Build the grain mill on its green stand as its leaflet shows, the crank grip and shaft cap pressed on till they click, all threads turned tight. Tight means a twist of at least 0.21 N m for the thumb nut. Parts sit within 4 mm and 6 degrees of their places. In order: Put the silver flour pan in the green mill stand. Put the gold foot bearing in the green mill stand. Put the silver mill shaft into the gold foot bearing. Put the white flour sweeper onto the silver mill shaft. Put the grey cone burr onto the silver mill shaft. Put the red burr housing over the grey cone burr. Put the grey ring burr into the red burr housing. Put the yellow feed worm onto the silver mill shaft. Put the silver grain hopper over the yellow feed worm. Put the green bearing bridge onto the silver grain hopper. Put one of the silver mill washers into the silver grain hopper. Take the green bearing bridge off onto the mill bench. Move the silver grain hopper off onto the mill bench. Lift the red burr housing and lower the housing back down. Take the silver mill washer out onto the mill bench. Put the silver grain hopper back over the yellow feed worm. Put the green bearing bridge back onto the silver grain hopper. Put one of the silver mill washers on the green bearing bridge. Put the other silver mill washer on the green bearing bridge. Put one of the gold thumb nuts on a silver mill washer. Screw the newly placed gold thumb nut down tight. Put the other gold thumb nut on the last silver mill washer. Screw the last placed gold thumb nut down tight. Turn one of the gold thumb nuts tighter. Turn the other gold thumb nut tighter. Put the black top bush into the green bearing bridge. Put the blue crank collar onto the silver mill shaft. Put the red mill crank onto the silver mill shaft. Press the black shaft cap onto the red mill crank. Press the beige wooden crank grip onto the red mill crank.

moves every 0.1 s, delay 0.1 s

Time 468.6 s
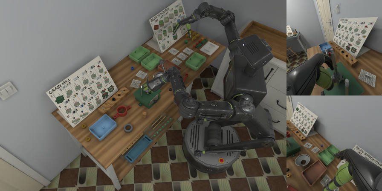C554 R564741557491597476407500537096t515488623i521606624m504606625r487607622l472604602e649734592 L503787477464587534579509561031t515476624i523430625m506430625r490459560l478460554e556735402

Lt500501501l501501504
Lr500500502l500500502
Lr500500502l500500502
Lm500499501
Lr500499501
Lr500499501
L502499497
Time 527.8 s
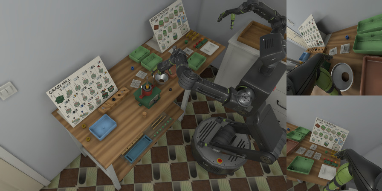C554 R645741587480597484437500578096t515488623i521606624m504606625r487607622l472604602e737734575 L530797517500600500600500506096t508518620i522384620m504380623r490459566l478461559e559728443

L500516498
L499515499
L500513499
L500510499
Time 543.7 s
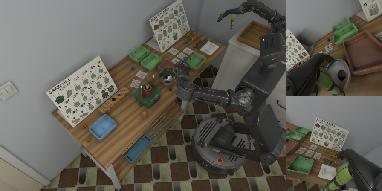C554 R645741587480597484437500578096t515488623i521606624m504606625r487607622l472604602e737734576 L541808513500600500589500455096t514511623i524400625m506400626r490460563l479460557e555734429

L497487496r500500497l500500498
L494475493r500500497l500500498
L492464491e504483486
L490455488r500499497l500499498
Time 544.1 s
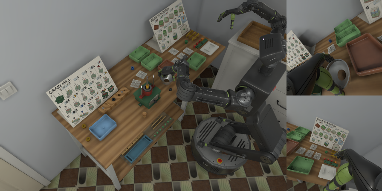C554 R645741587480597484437500578096t515488623i521606624m504606625r487607622l472604602e737734576 L539801511500600500589500455095t514510624i524400624m507400626r490460560l479460554e555732426

L488451487
L487448486
L487448486i498527502r500499498l500499498e507483485
L487448486e507483487
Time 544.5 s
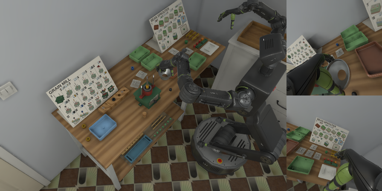C554 R645741587480597484437500578096t515488623i521606624m504606625r487607622l472604602e737734575 L533780506500600500589500455095t514510624i524400624m507400626r490459558l479459552e558725418

L488448487e507485490
L487449487r499499499e507486492
L487449486e507486495
L487449486e507486497
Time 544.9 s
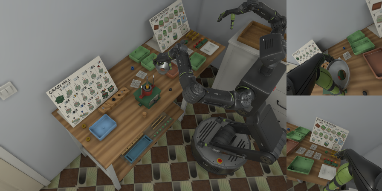C554 R645741586480597484437500578096t515488623i521606624m504606625r487607622l472604602e737734576 L528761501500600500589500455095t514510624i524399625m507400626r490458556l478458551e561718413

L486451486e507487499
L483461483
L479473478
L473490472
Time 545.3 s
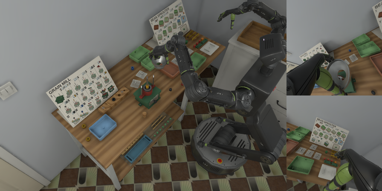C554 R645741587480597484437500578096t515488623i521606624m504606625r487607622l472604602e737734576 L520739494500600500589500455095t514510624i524399625m507400626r490457556l478458551e563713412

L467503468
L467511469e497512485
L472513474e499510486
L481512481500500501500
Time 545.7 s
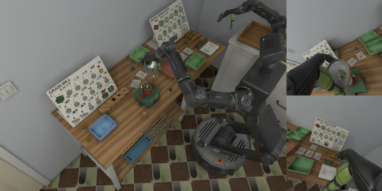C554 R645741586480597484437500578096t515488623i521606624m504606625r487607622l472604602e737734576 L506741481500600500589500455095t514510624i524400625m507400626r490457556l478458551e562717406

L490508489
L497504495
hold
hold
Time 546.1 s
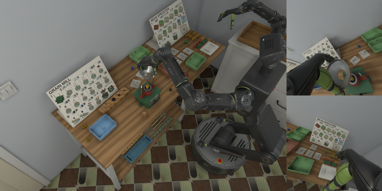C554 R645741586480597484437500578096t515488623i521606624m504606625r487607622l472604602e737734576 L502745477499600500589500455095t514510624i524400625m507400626r490457556l478458551e562720403

L501498500
L501499500
L500503500t501454502
L500509500499500499500
L500518500
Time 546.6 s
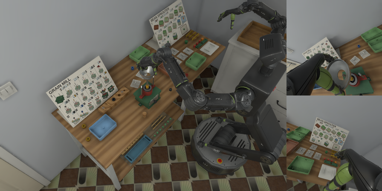C554 R645741586480597484437500578096t515488623i521606624m504606625r487607622l472604602e737734576 L502747477499600499589500455095t514510624i524400625m507400626r490457556l478458551e562720403

L501526500
L501530499
L500531499
L500531499e499508494
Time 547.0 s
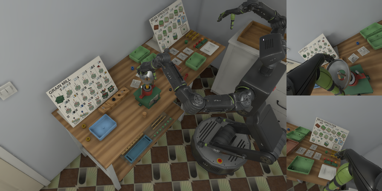C554 R645741586480597484437500578096t515488623i521606624m504606625r487607622l472604602e737734576 L502757477500600498589499455095t514510624i524400625m507400626r490457556l478458551e561724401

L501531499e499508495
L501526500
L501523500
L501513499
